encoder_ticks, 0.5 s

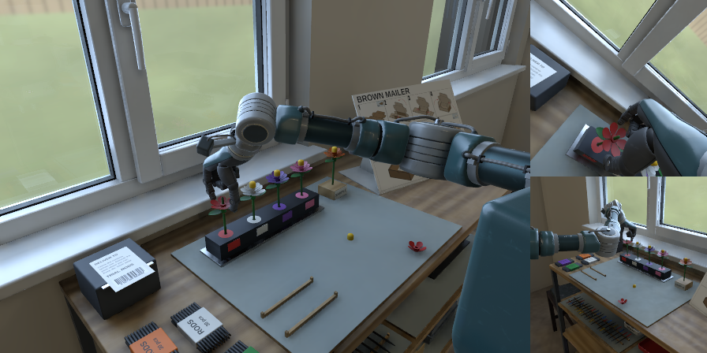R joints 82 5 -74 73 50 -78 48, 642 145 941, -1 -1 -100, 96 30 -1, 36, tips 15 11 124, 15 82 125, 7 43 74, -10 39 63, -21 38 57. Torso joints 617. Base. Camera -43 375 1329, 82 -40 -42, -45 -89 -3
2979,2105,1210,2882,2614,1161,2597,36,15,11,124,15,82,125,7,43,74,-10,39,63,-21,38,57,617,0,0,2048

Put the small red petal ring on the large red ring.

2998,2102,1224,2880,2628,1141,2589,37,15,11,124,15,83,125,7,43,74,-10,40,66,-21,39,59,617,0,0,2048
